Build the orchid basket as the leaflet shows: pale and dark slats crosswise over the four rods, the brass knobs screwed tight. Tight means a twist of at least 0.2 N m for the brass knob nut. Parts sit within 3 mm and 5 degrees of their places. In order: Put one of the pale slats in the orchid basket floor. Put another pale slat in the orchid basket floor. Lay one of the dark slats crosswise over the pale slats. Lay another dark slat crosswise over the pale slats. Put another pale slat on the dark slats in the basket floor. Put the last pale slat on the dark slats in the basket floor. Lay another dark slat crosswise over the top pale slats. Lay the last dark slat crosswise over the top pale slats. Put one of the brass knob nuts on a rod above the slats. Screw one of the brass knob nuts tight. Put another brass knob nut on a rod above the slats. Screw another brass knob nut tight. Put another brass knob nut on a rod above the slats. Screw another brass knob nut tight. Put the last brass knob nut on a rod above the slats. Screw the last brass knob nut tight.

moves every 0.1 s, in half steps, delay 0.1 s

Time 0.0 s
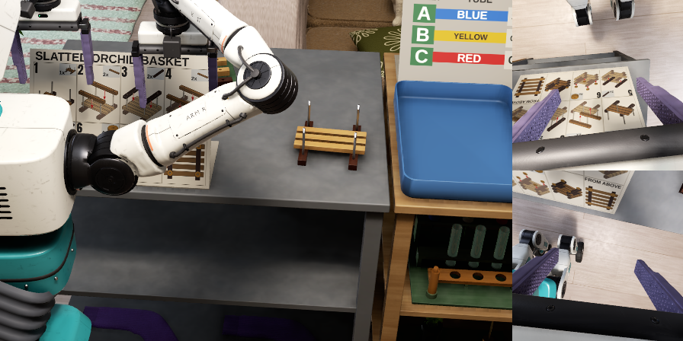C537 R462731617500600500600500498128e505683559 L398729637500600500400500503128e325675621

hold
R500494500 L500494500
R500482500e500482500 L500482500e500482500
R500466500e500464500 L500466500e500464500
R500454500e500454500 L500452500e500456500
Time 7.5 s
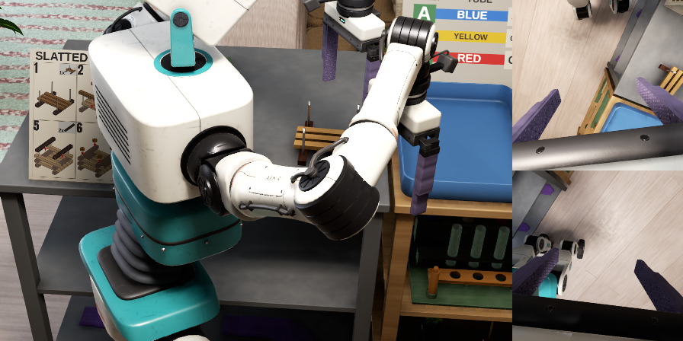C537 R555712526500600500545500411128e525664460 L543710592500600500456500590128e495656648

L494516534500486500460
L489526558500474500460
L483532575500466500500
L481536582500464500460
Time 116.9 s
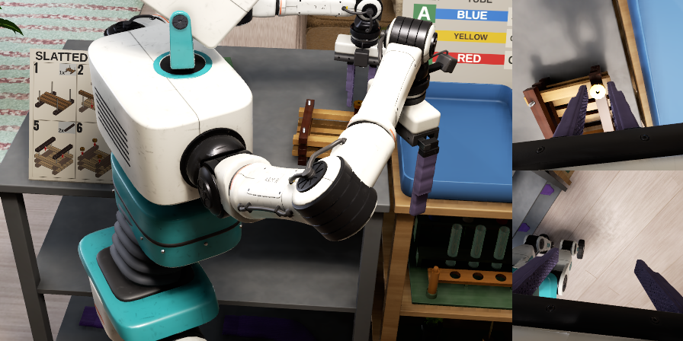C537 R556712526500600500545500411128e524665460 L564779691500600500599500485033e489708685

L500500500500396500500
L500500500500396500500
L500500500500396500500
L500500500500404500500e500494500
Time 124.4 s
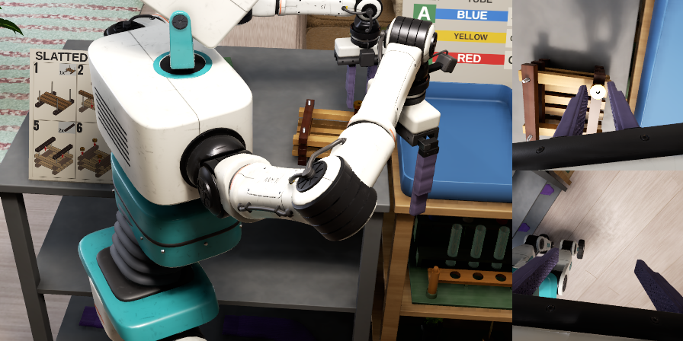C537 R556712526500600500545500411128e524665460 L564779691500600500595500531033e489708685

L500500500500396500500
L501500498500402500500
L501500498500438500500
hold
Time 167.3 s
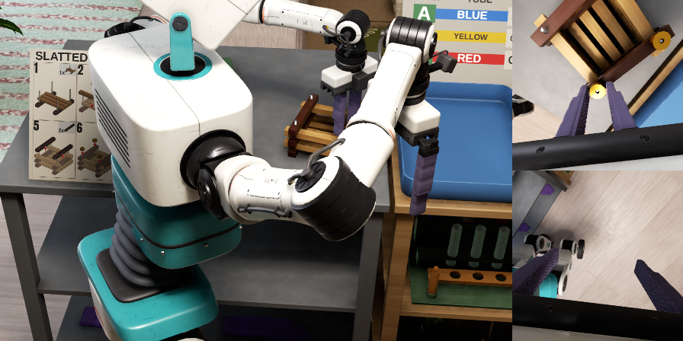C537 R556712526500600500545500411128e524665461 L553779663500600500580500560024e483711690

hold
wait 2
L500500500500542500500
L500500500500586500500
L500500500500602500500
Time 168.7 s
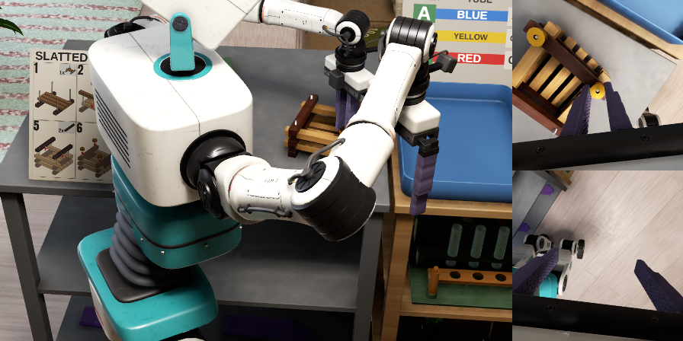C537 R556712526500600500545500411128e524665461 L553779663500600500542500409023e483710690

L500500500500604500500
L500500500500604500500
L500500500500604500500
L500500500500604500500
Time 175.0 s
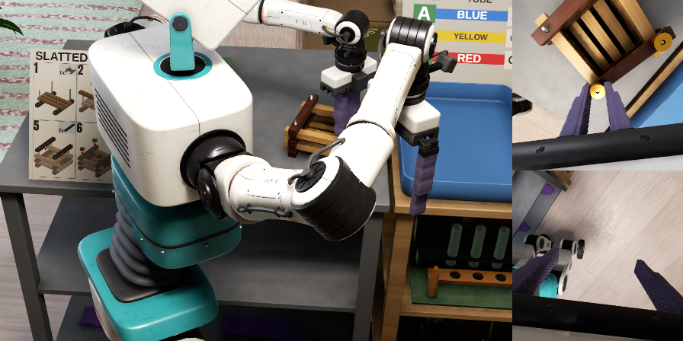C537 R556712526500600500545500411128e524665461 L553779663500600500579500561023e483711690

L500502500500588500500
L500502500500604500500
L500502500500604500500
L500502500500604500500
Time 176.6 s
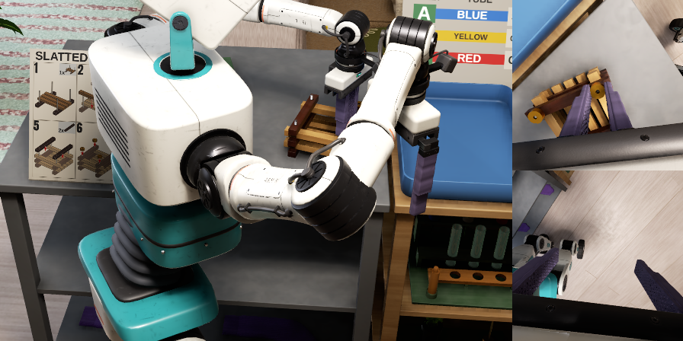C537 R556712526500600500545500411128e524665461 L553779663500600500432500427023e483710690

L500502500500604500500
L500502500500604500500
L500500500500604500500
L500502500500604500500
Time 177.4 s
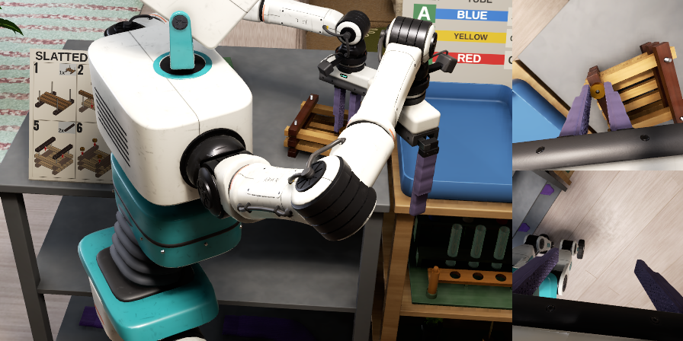C537 R556712526500600500545500411128e524665460 L553779663500600500427500568023e483709690

L500502500500604500500
L500502500500604500500
L500502500500598500510
L500502500500562500500
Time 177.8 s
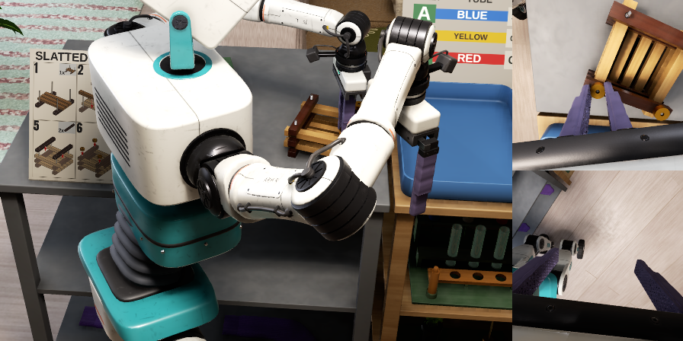C537 R556712526500600500545500411128e524665460 L553779663500600500496500600023e483709690

hold
hold
L500500500500500500500
hold
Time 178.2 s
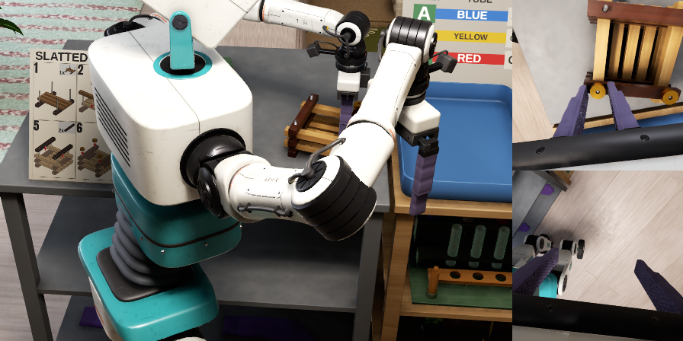C537 R556712526500600500545500411128e524665460 L553780663499600500514500599033e483709690

L500498500500492500500
L500500500500456500500
L500500500500416500500e497496501
L500500500500398500500
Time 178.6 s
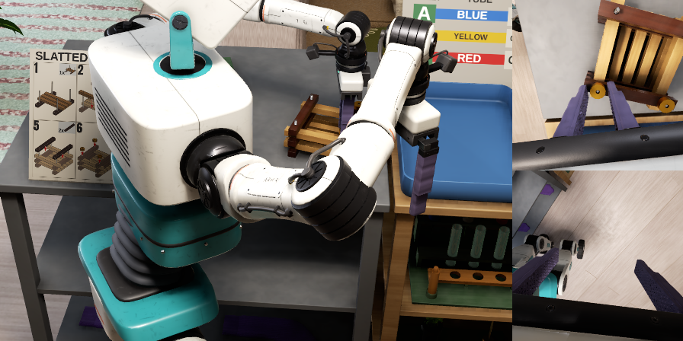C537 R556712526500600500545500411128e524665460 L553779663499600500492500600033e483709690

L502500501500396500500
L500502500500396500500
L500500500500396500500
L500500500500396500500
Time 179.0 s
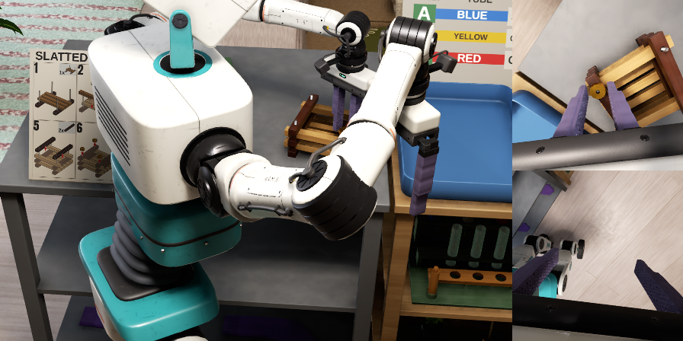C537 R556712526500600500545500411128e524664460 L553779663499600500424500565033e483709690

L500500500500396500500
L500500500500396500500e497494503
L500500500500396500500
L500498500500396500500
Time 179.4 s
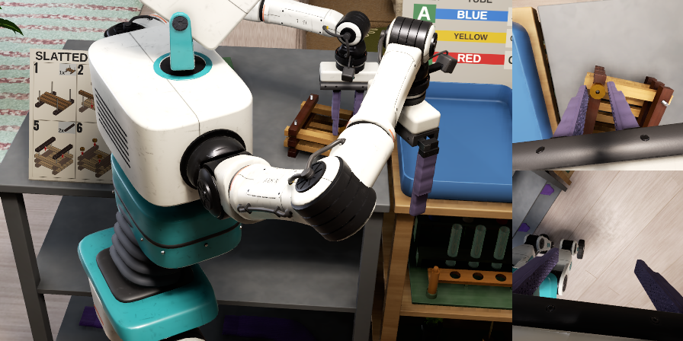C537 R556713526500600500545500411128e524665461 L553780663500600500402500482033e483709690

L500498500500396500500
L500502500500396500500
L500502500500396500500
L500500500500396500500
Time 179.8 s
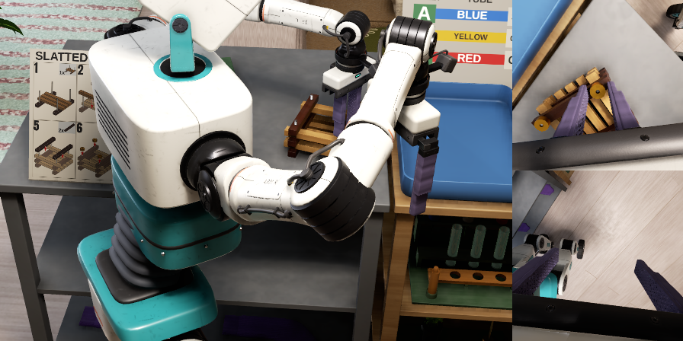C537 R556712526500600500545500411128e524665461 L553779663500600500443500418033e483709690

L500500500500396500500
L500500500500396500500
L500500500500396500500
L500500500500396500500
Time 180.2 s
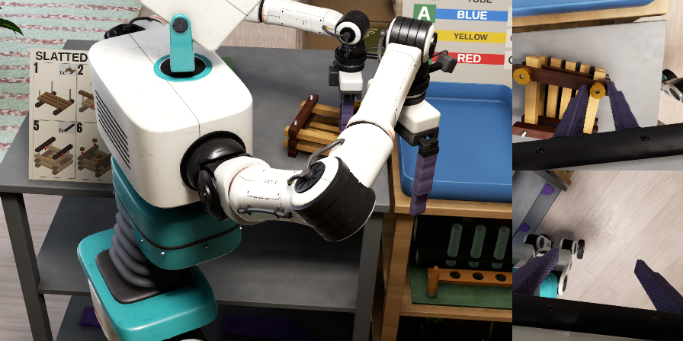C537 R556712526500600500545500411128e524665461 L553779663500600500508500400033e483710690

L500500500502396501500
L500500500502396501500
L500500500500396500500
L500500500500396500500
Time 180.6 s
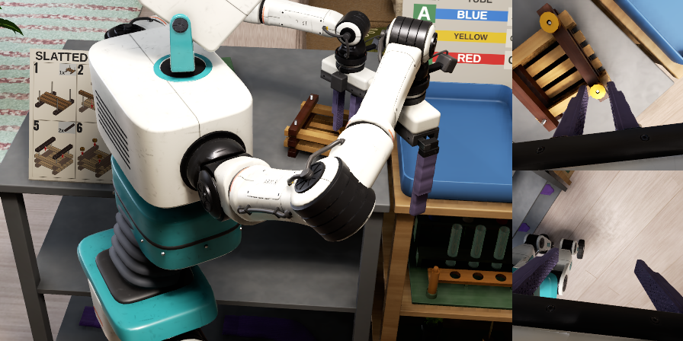C537 R556712526500600500545500411128e524665461 L553779663500600500576500435033e483711690

L500500500500396500500
L500500500500396500500e500496500
L500500500500396500500
L500500500500396500500
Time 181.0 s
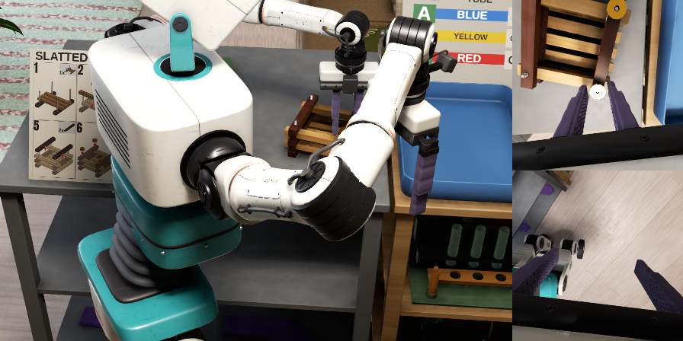C537 R556712526500600500545500411128e524665461 L553779663500600500600500508033e483711690

L500502500500402500500
L500500500500440500500
L500500500500478500500
hold
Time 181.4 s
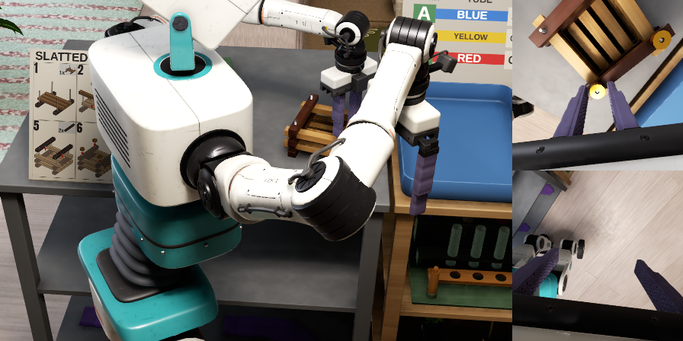C537 R556712526500600500545500411128e524665461 L553779663500600500580500560033e483711690

L500500500500502500467
hold
hold
hold
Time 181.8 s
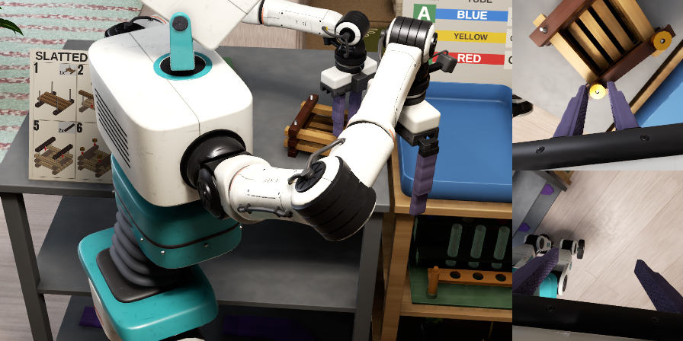C537 R556712526500600500545500411128e524665461 L553779663500600500580500560033e483711690

hold
hold
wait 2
L500502500500520500500
L500508500500556500500
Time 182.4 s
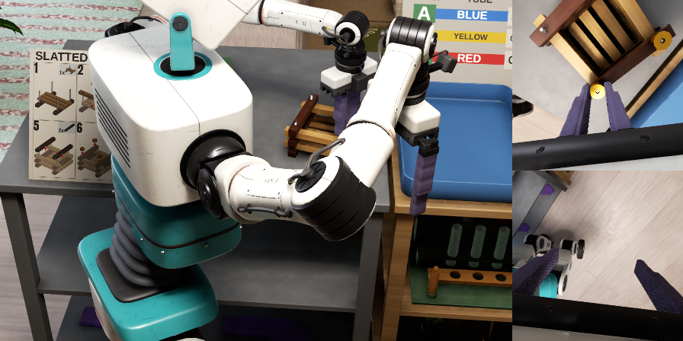C537 R556712526500600500545500411128e524665461 L553779663500600500581500558023e483711690

L500514500500582500500
L500518500500590500500
L500518500500592500500
L500518500500592500500
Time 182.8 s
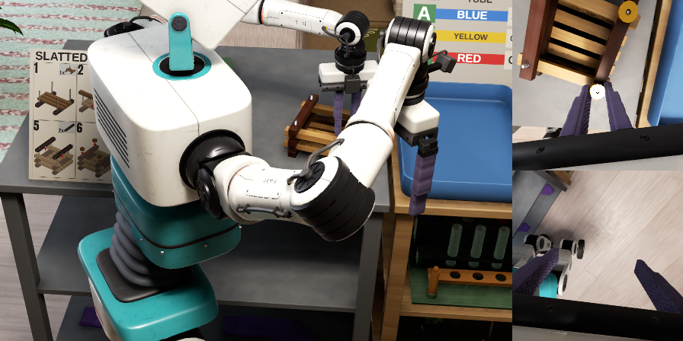C537 R555712526500600500545500411128e524665461 L553779663500600500600500503023e483711690

L500518500500592500500
L500518500500592500500
L500518500500592500500
L500518500500592500500
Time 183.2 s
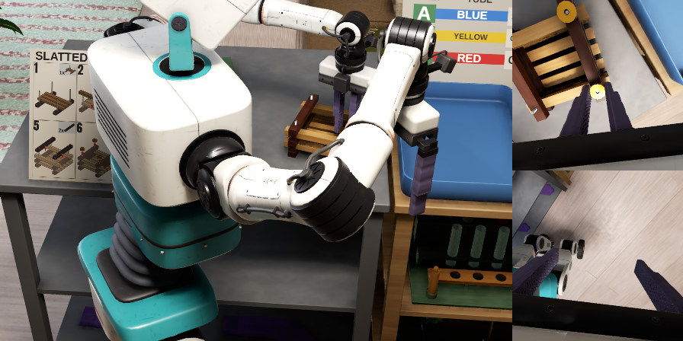C537 R555712526500600500545500411128e524665461 L553780663500600500579500439023e483711690

L500518500500592500500
L500518500500592500500
L500520500500592500500
L500518500500592500500
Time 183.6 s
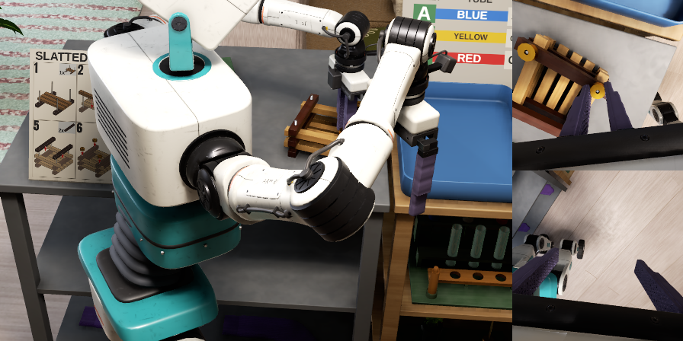C537 R555712526500600500545500411128e524665461 L553780663500600500522500403023e483711690

L500518500500592500500
L500518500500592500500
L500518500500592500500
L500518500500592500500
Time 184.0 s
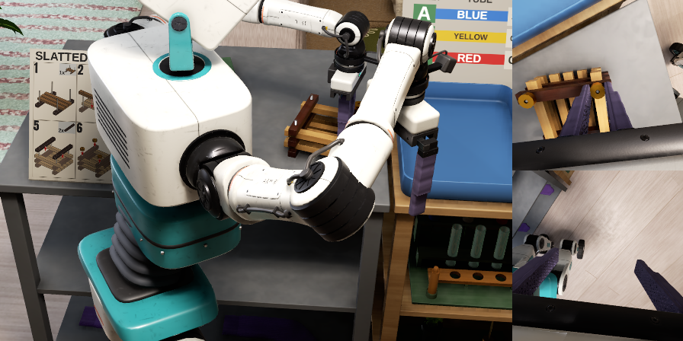C537 R555712526500600500545500411128e524665461 L553780663500600500455500410023e483711690

L500518500500592500500
L500518500500592500500
L500518500500592500500
L500518500500594500500
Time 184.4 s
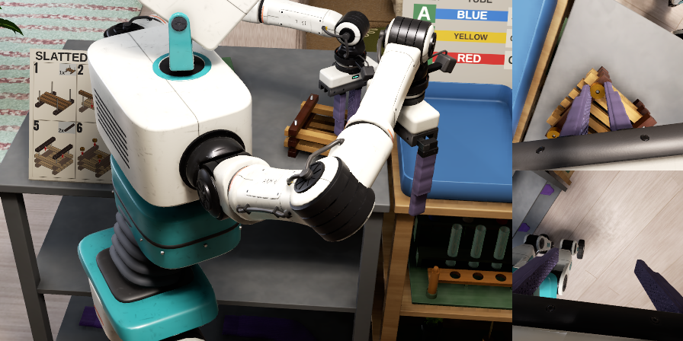C537 R555712526500600500545500411128e524665461 L553780663500600500409500459023e483710690

L500518500500594500500
L500518500500592500500
L500518500500572500500
L500518500499538502500
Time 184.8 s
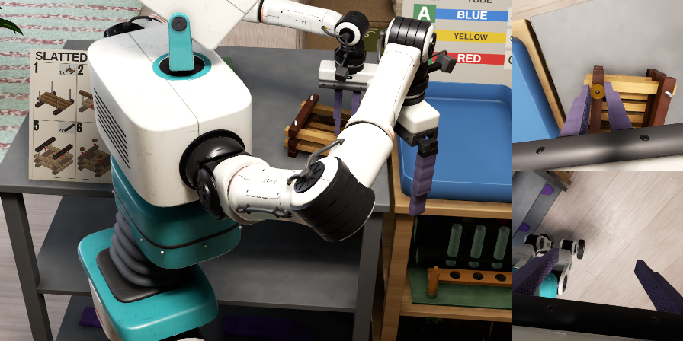C537 R555712526500600500545500411128e524665461 L553780663501600500404501527023e483710690

hold
hold
L496510501
L496504501500504500513
L496502501
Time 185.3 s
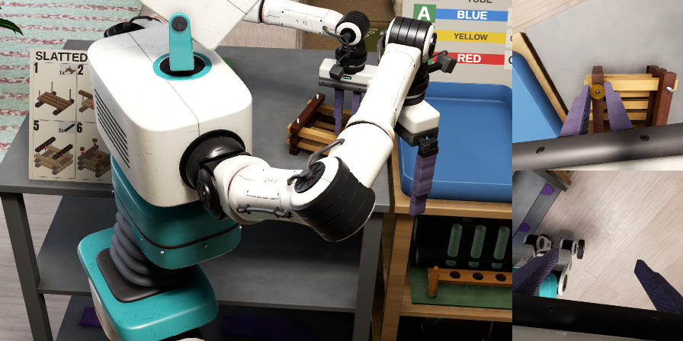C537 R556712526500600500545500411128e524665461 L553780663500600499405501532023e483710690

L497502501
hold
hold
hold
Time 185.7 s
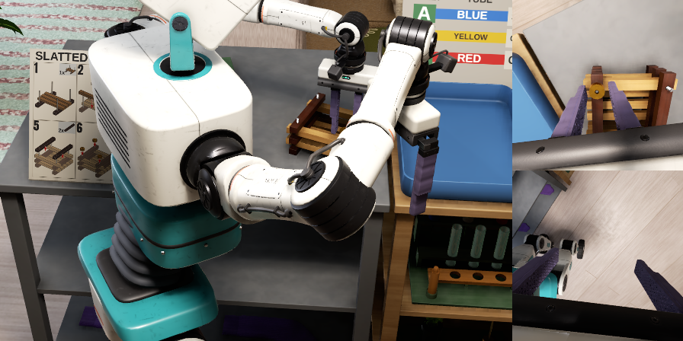C537 R556712526500600500545500411128e524665461 L553780663500600500406500533036e482710690

L500484500502500501500
L497466501
L492440504
L477426511
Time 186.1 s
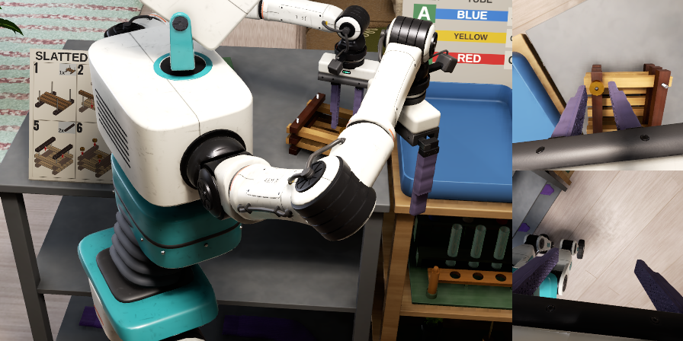C537 R556712526500600500545500411128e524665461 L552775663500600500406500533036e482708690

L449440524
L419466536499498502500
L404488542499490502500
L403496543499482502500
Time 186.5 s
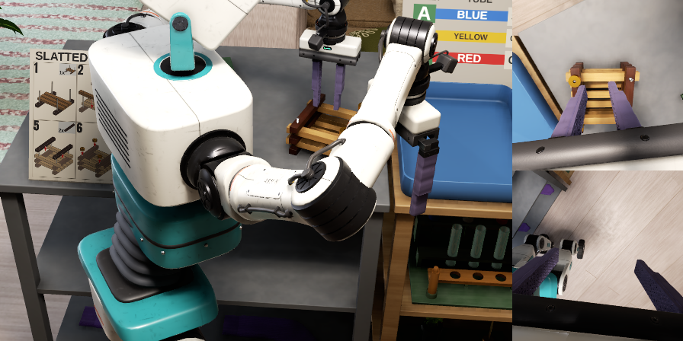C537 R556712526500600500545500411128e524665461 L539764669500600500405500532036e473703696

L401500543499470502500
L401502543499460502500
L401502545499458502500
L401502545499458502500
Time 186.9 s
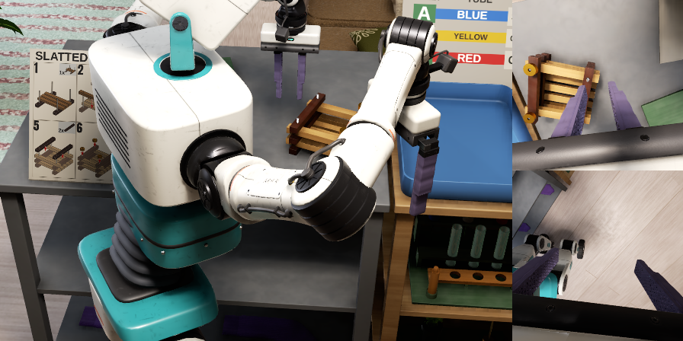C537 R556712526500600500545500411128e524665461 L518764678500600500400500509036e451704703

L401502543499456502500
L404502542499456502500
L403500543499458502500
L403500543499458502500
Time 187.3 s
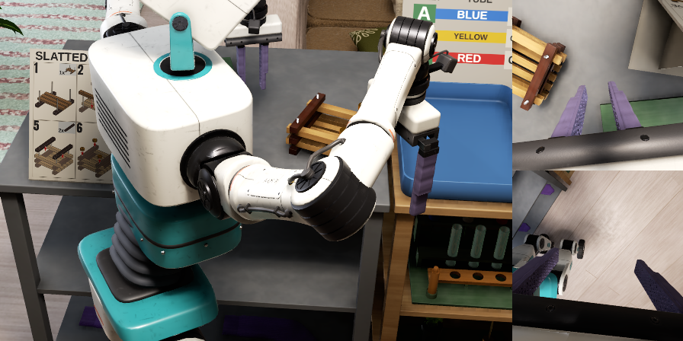C537 R556712526500600500545500411128e524665461 L497764688500600500403500476036e426705703

L401500543499458502500
L401500543499458502500
L403500543499458502500e408502456
L403500543501458503500e416506450
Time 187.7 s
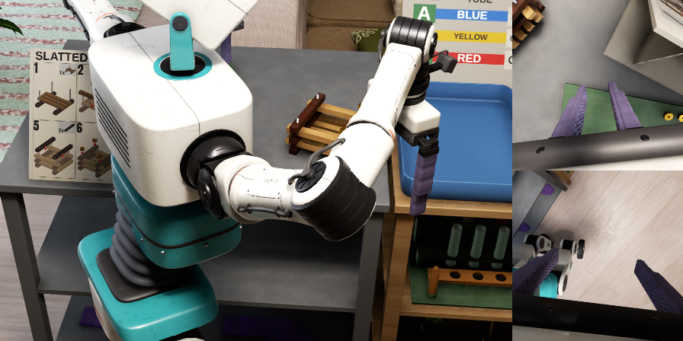C537 R556712526500600500545500411128e524665461 L475764697500600499415500447036e403704696

L403500543501456503500e422506446
L403500543500458500500e429504444
L403500543500458500500e438504441
L401500543501458503500e448504443
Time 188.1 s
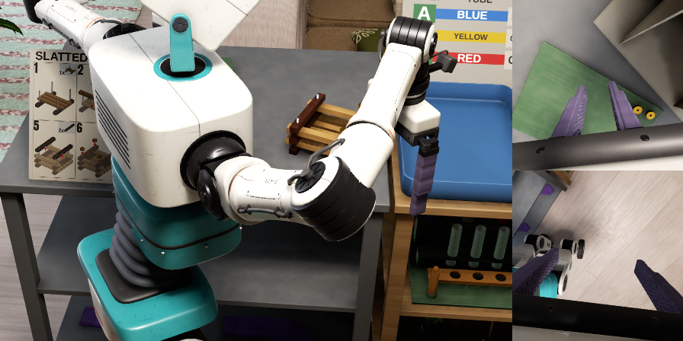C537 R556712526500600500545500411128e524665461 L454764707501600499437500422036e385705684

L401500543501458503500e455504447
L403500543499458502500e462502452
L403502543499458502500e469504457
L406504540502458501500
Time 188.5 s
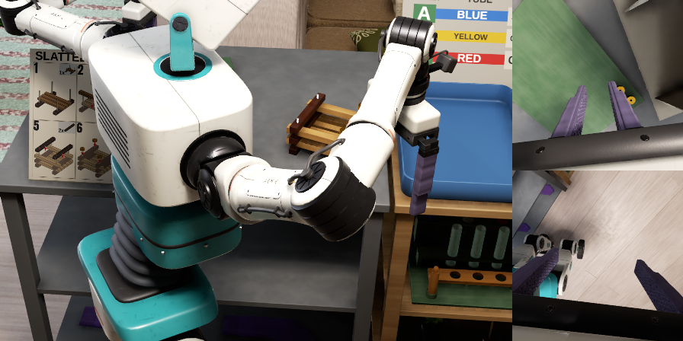C537 R556712526500600500545500411128e524665461 L433764716500600499465499406036e375706672

L423526519502458501500
L443550494499456502500
L466570471501458503500e479508458
L486580457502460501500e480516456
